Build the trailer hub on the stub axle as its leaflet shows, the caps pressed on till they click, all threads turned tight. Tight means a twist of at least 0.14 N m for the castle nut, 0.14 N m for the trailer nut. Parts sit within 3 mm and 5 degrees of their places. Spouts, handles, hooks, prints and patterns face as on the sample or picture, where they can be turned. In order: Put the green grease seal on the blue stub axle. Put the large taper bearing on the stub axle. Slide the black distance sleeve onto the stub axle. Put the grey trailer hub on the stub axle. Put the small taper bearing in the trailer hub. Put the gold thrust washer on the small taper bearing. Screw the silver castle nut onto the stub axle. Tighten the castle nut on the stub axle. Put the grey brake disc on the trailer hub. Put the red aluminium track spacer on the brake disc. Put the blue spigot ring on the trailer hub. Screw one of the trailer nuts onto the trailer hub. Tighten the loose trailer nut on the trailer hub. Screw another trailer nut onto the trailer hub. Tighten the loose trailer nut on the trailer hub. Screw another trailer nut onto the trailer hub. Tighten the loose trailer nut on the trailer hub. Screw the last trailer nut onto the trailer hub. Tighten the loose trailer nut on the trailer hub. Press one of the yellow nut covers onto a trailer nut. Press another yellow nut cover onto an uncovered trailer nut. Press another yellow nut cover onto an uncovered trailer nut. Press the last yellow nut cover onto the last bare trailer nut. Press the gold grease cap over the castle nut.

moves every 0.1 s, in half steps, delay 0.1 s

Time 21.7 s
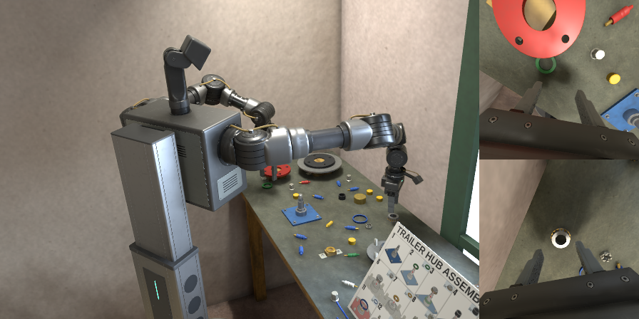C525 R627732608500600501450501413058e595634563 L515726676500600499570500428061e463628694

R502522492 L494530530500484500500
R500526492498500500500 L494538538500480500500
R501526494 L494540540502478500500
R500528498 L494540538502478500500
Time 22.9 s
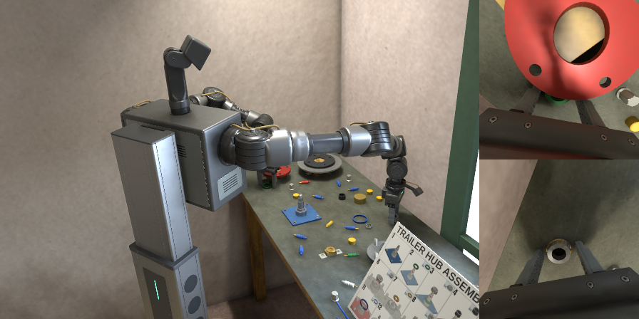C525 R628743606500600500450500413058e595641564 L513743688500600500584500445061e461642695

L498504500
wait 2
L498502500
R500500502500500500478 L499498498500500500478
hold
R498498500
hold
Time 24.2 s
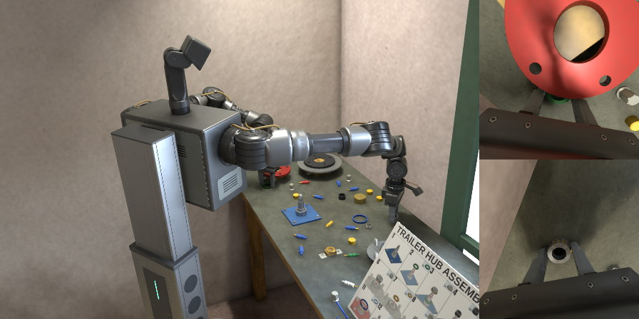C525 R628743606500600500450500413042e595641564 L513743687500600500584500445045e461642695

hold
hold
R498498500
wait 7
R495472503 L495490497
R490444508 L490482489
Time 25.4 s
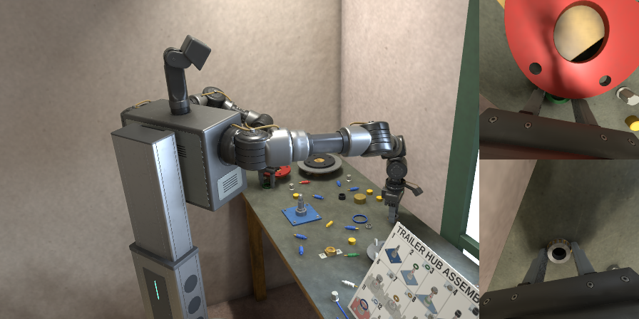C525 R628743606500600500450500413042e595641564 L513743687500600500584500445045e461642695

R472416520 L486476482
R451402531 L483474477
R435394543e499434498 L488462484
R430398548e495438511 L494452492
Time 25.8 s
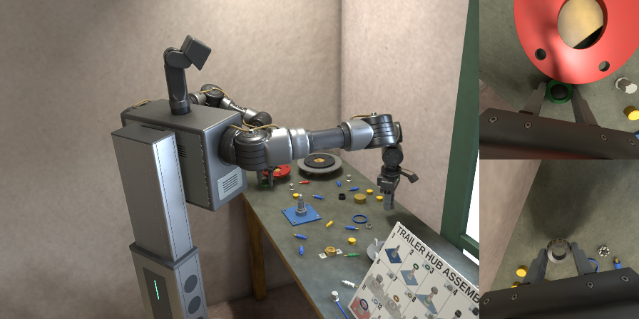C525 R622728610500600500450500413042e596632561 L511739684500600501584500445045e459639697

R427400551e491440518 L497436487
R426402553e485428527 L497426472
R427404549e479422532 L496418453500500502500
R427400549e474418539 L494412443
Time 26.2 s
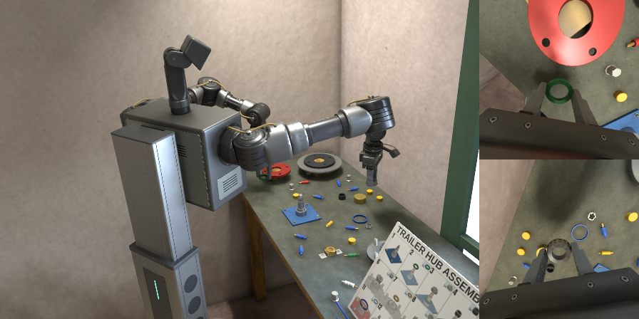C525 R608708620500600500450500413042e594619564 L510727681500600500584500445045e458630699

R427402549e470422538 L494428445
R432408548e463422538 L496450460e507454487
R444426539e468438529 L497476479e506468491
R460446527 Le501484496
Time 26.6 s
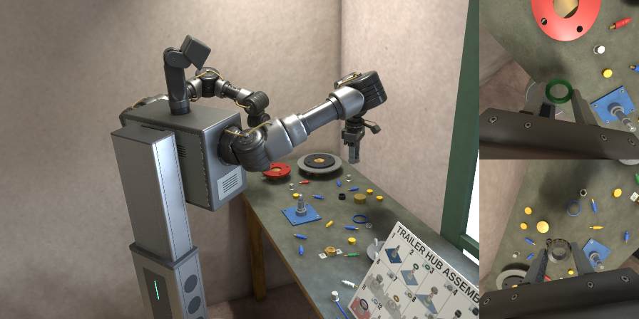C525 R594688630500600500450500413042e588602571 L509712670500600500584500445045e459619696

R480472513 L500500500
hold
R500500500
hold
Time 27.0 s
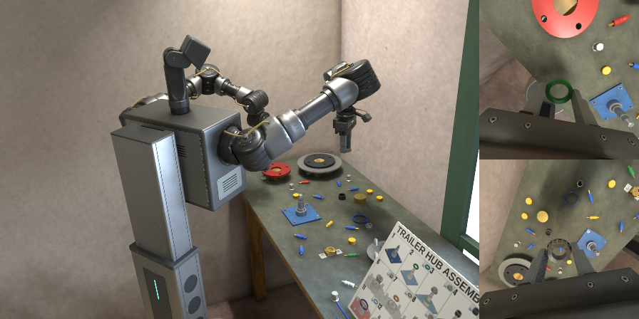C525 R588680634500600500450500413042e585597574 L509711670500600500584500445045e459617696

hold
B503500496
B510500483
L502500500 B521499464
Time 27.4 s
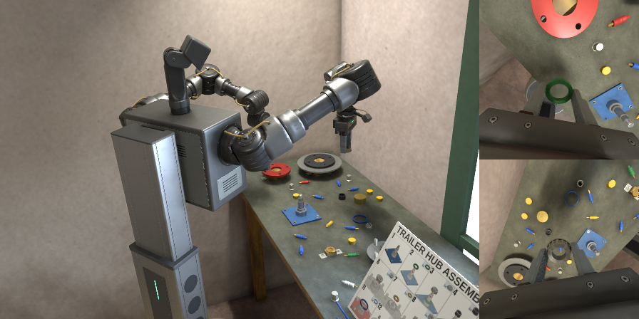C525 R588680633500600500450500413042e585597574 L509711670500600500583500445045e460617696

R506504499 L506502499 B530499448
R511506498 B537498439
L506502499 B539498436
R500498498 B537498438
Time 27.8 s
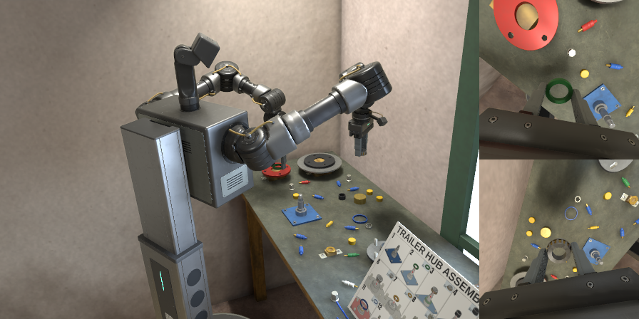C525 R603681622500600500439500421042e592597563 L529711668500600500575500434045e484617701

B531498447
B522499462
B512499481
R494496502 L494498502 B504500491
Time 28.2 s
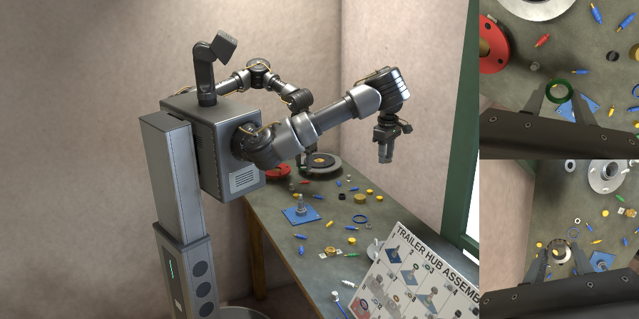C525 R619681605500600500427500431042e597597549 L553711663499600500564501423045e513617702

L492498504 B501500485
L494498502 B502499470
L502498496 B504499454
B506499442
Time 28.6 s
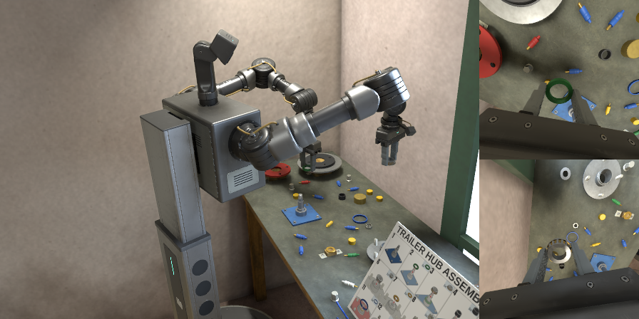C525 R619680598500600500424500435042e596597543 L557711659500600500560500420045e520617700

R505502493 B507499434
R499498496 L500500498 B507499429
B507499428
B507499429
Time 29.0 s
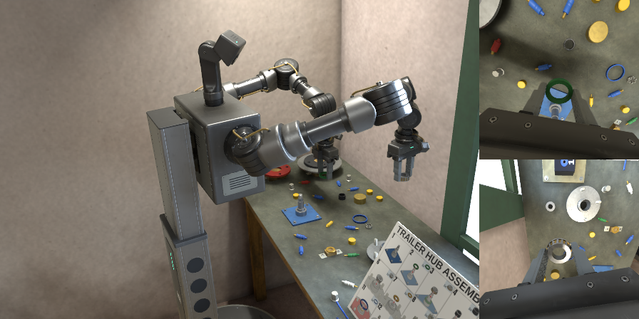C525 R621681568500600500413500451042e587597519 L572711640499600500544501410045e542617687

B506499434
B505499442
B505499453
B504499467
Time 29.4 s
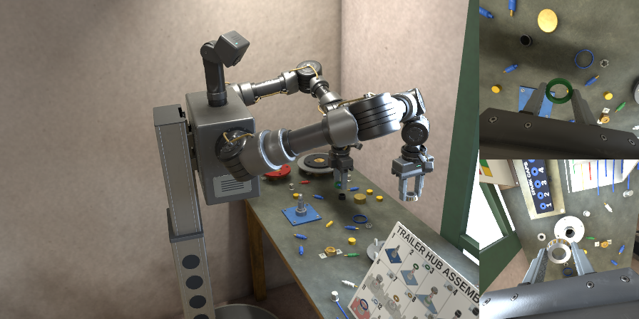C525 R616681537500600500405500469042e573597496 L581711618500600501525501403045e562618670

R499498505 B502499483
R500498507 L499498505
R500498507 L499498505
hold
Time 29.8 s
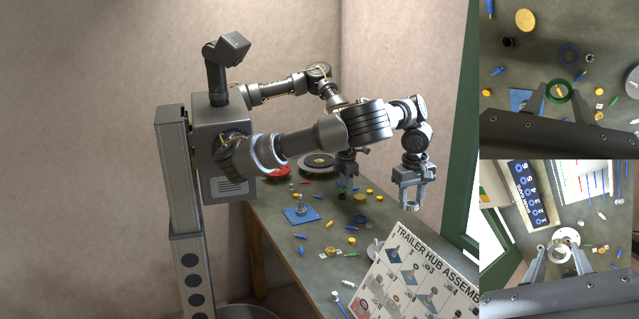C525 R613681528500600500403500475042e568597489 L584711610500600501519501402045e568617664

L500500500
hold
hold
hold
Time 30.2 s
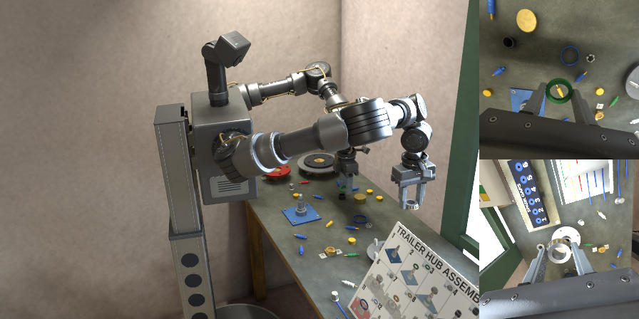C525 R613681529500600500403500475042e568597490 L584711611500600500519500402045e568617664

hold
L479500508 B500500500
L454502516
L425504527499502498500
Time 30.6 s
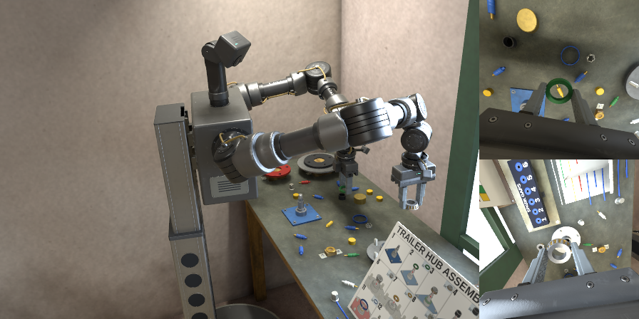C525 R613681529500600500403500475042e568597490 L583711611500600500519500402045e568617665

L404504535
L391504541498502501500
L390506542
L391512541501502502500e499504517
